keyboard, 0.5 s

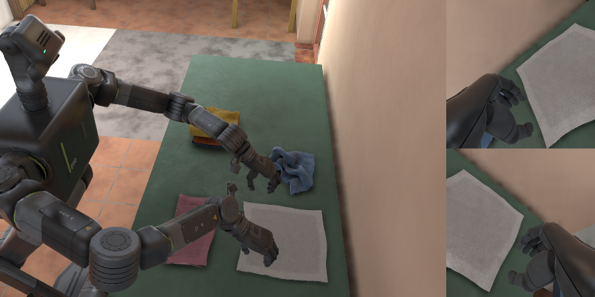R 116 970 609, 0 100 0, 99 0 -12, 40, tips 15 20 124, 21 74 125, 4 74 125, -12 75 122, -28 77 109. L 146 969 848, 0 100 0, -99 0 12, 40, tips 15 -19 124, 21 -74 125, 4 -74 125, -12 -75 122, -28 -77 109. Base. Camera 1878, 1 68 73, 100 -2 0

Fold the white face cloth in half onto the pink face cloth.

R> d13 f4 s1 L> d13 f3 s2
